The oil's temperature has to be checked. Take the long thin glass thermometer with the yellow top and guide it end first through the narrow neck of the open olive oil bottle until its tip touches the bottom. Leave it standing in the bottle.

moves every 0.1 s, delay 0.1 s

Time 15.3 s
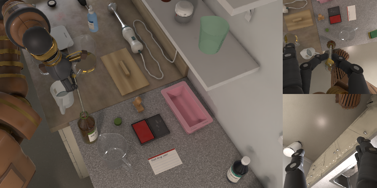C556 R431739206500600500534500594126t500425645i523574647m500574647r477574647e352652218 L448713402524597510517506402005t500513645i523412640m500490646r477412640e388689461

R500523500e500521498 L500523500e506526503
R500520500e500520500 L500519501e500520500
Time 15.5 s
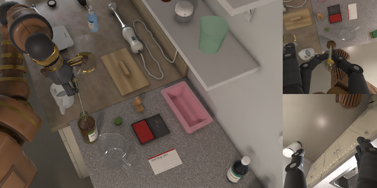C556 R431745206500600500534500594126t500425645i523574647m500574647r477574647e352657218 L448719402524597510517506402005t500513645i523412640m500490646r477412640e391696463

R499519500e500520500 L499519500e499519500
R499520500e500520500 L499520500e501521500
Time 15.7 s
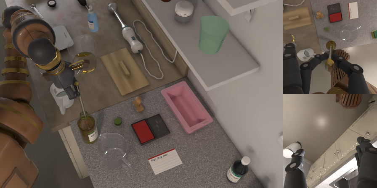C556 R432751206500600500534500594126t500425645i523574647m500574647r477574647e352664218 L448725402524597510517506402005t500513645i523412640m500490646r477412640e391703463

R500521500e500520500 L500520500e502522501
R500519500e500520500 L500519501e499519500
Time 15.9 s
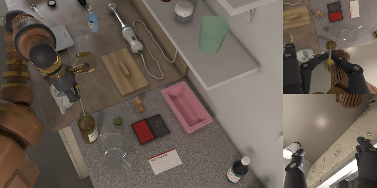C556 R431754206500600500534500594126t500425645i523574647m500574647r477574647e352666217 L448728402524597510517506402005t500513645i523412640m500490646r477412640e392705463

R500519501e500520501 L500519500e498519499
R500519500e500520500 L499520500e500520500
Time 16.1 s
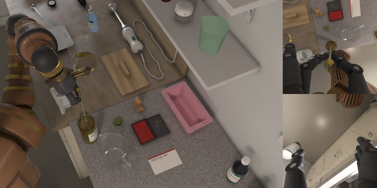C556 R432759206500600500534500594126t500425645i523574647m500574647r477574647e352671217 L448733402524597510517506402005t500513645i523412640m500490646r477412640e392710463

R499520500e500520500 L499520500e500520500
R500519500e500520500 L500519500e498519499
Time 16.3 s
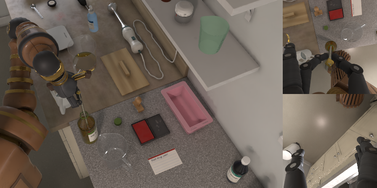C556 R432763206500600500534500594126t500425645i523574647m500574647r477574647e352675218 L448737402524597510517506402005t500513645i523412640m500490646r477412640e392714463

R500519500e500520500 L500519500e499519499
R500519500e500520500 L500519500e500520500
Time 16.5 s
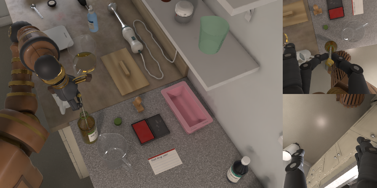C556 R432768206500600500534500594126t500425645i523574647m500574647r477574647e352680218 L448742402524597510517506402005t500513645i523412640m500490646r477412640e391719463

R500519500e500520500 L500519500e500520500
R500519500e500519501 L500519500e498518499
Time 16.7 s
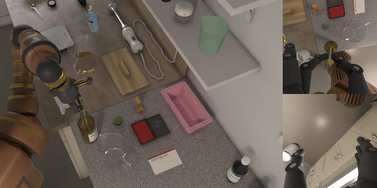C556 R432772206500600500534500594126t500425645i523574647m500574647r477574647e352684217 L448746402524597510517506402005t500513645i523412640m500490646r477412640e392723463

R500517500e499519502 L500517500e494515497
R499513500e498518503 L499512500e487508494
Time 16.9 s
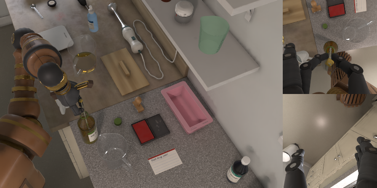C556 R432777206500600500534500594126t500425645i523574647m500574647r477574647e352690218 L448751402524597510517506402005t500513645i523412640m500490646r477412640e390729462

R499507500e499511502 L499507500e490504495
Le498502499
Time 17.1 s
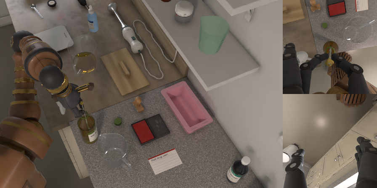C556 R432780206500600500534500594126t500425645i523574647m500574647r477574647e351693218 L448754402524597510517506402005t500513645i523412640m500490646r477412640e387729461

hold
hold
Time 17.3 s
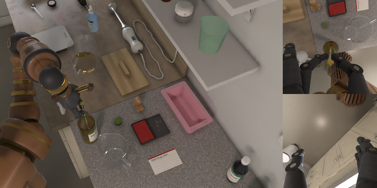C556 R431780206500600500534500594126t500425645i523574647m500574647r477574647e351693218 L448754402524596510517506402005t500513645i523412640m500490646r477412640e387729461

hold
hold
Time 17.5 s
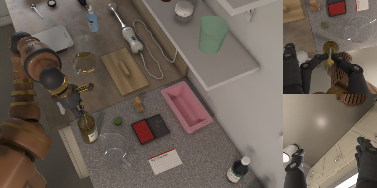C556 R432780206500600500534500594126t500425645i523574647m500574647r477574647e351693218 L448754402524597510517506402005t500512645i523412640m500490646r477412640e388730461

hold
L500501500
